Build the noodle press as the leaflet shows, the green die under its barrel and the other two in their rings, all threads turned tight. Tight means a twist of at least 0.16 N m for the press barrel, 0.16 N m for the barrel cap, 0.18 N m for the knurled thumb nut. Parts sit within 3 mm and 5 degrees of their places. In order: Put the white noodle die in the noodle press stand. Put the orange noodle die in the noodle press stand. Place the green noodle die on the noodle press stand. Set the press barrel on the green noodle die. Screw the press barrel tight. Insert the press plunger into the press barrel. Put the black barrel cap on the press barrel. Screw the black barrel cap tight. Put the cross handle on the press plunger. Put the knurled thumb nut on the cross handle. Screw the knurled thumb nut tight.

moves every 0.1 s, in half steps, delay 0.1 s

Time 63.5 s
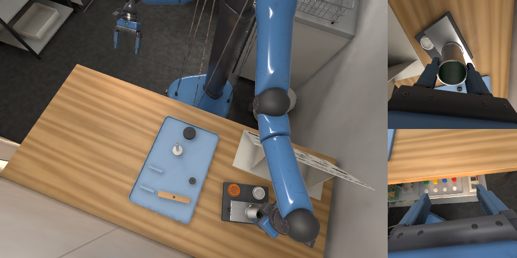C570 R432704421481571432404501528094e518669487 L568683237500600500414500449053e564630317

L500498500500542500500
hold
hold
hold
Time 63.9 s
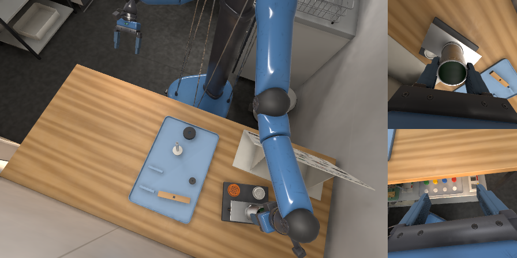C570 R432704421481571432404501528094e518669487 L568683237500600500404500473053e564630317

hold
hold
L500496500
hold
hold
L500496500500500500510
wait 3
L500500503500482500500
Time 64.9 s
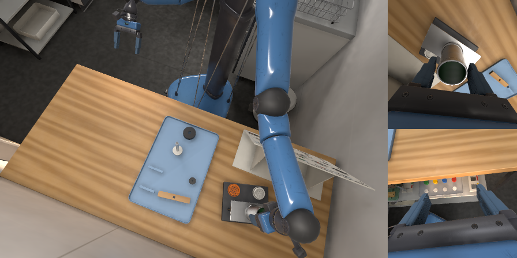C570 R432704421481571432404501528094e518669487 L568683237500600500404500473063e564629317

L501500501500450500500
L500500500500420500500
L500500500500398500500
L499500501500390500500
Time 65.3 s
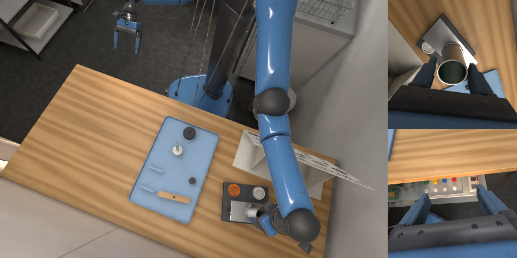C570 R432704421481571432404501528094e518669487 L568683237500600500425500434063e564630317

L499500501500386500500
L500500500500386500500
L501500501500386500500
L501498501500386500500
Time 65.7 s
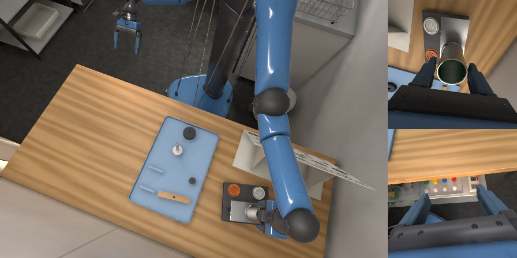C570 R432704421481571432404501528094e518669487 L568683237500600500502500400063e564630317

L500498500500386500500
L500500500500388500500
L500500500500388500500
L500500500500386500500
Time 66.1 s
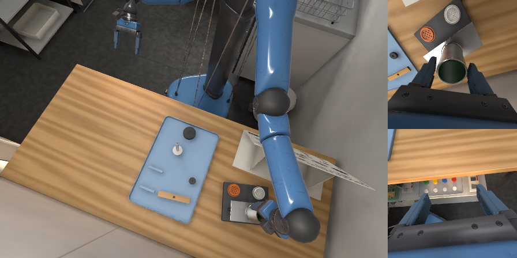C570 R432704421481571432404501528094e518669487 L568683237500600500578500437063e564630317

L500498500499386501500
L499498501499386501500
L500500503500386500500
L500500500501386501500
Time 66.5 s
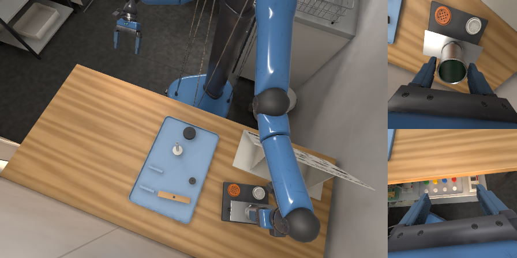C570 R432704421481571432404501528094e518669487 L568683238500600499598500519063e564630317

L500500500501386501500
L500498500500386500500
L500498500500386500500
L500500500500386500500
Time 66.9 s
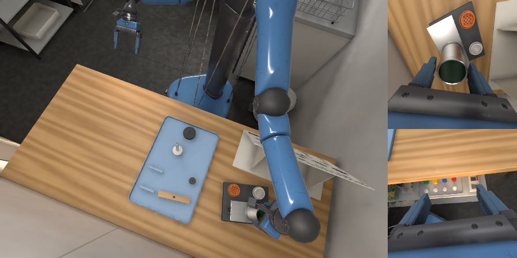C570 R432704421481571432404501528094e518669487 L568683237500600500548500588063e564630317

L500500500500386500500
L500498500500386500500
L500498500500386500500
L500500500500386500500
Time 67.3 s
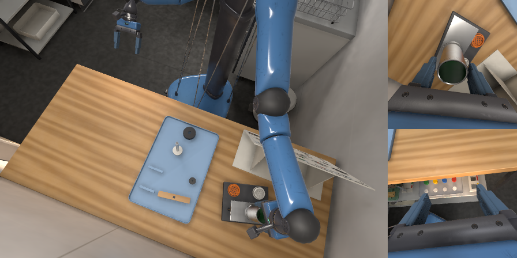C570 R432704421481571432404501528094e518669487 L568683237500600500463500593063e564629317

L500500500499386499500
L500498500499396499500
L500498500500414500500
L501500501500444500460
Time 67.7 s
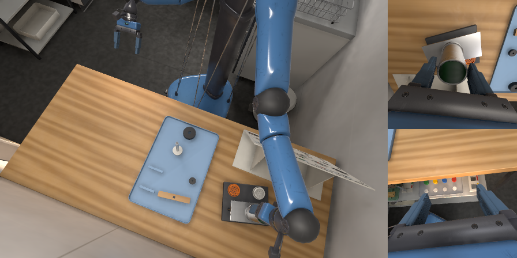C570 R432704421481571432404501528094e518669487 L568682237500600500407500537063e564630317

L501500501500476500460
L500500500500494500460
hold
hold
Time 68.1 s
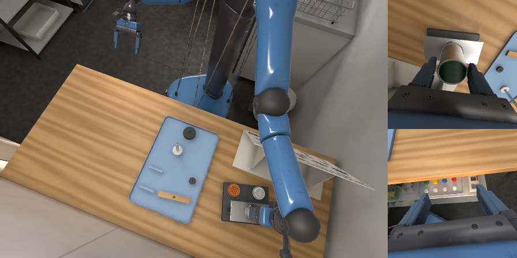C570 R432704421481571432404501528094e518669487 L568683237500600500402500520061e564630317

L500500500500502500460
L500500500500502500490
L500500500500500500490
L500500500500518500490
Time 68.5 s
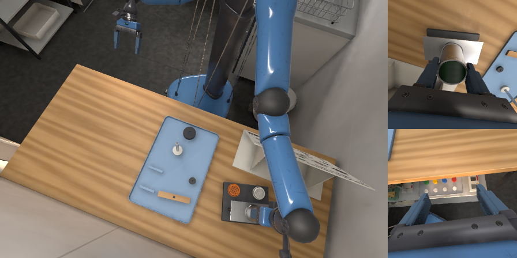C570 R431704421481571432404501528094e518669487 L568683237500600500402500520054e564630317

L500500500500550500500
L501500501500580500500
L501500501500602500500
L501500501500610500500
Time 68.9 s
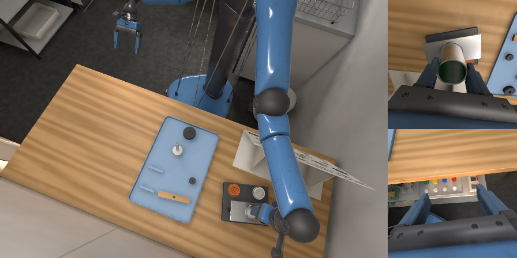C570 R431704421481571432404501528094e518669487 L568683237500600500421500561054e564630317

L500500500500612500500
L500500500500614500500
L500500500500614500500
L500500500500614500500
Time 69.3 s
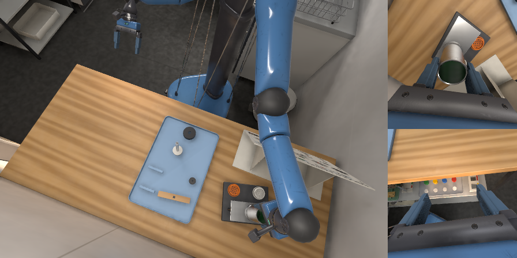C570 R431704421481571432404501528094e518669487 L568683238500600500495500600054e564630317

L500500500500614500500
L501500499500614500500
L501498499500614500500
L501498499500614500500
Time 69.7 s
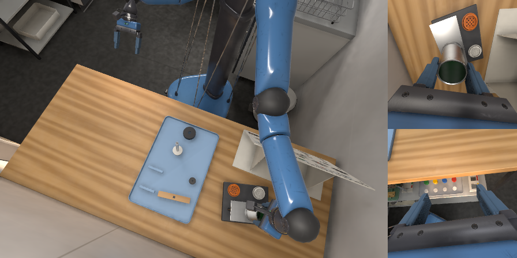C570 R431704421481571432404501528094e518669487 L568683238500600500574500568054e564630317

L501498499500614500500
L501498499500614500500
L501498499500614500500
L500498500500614500500
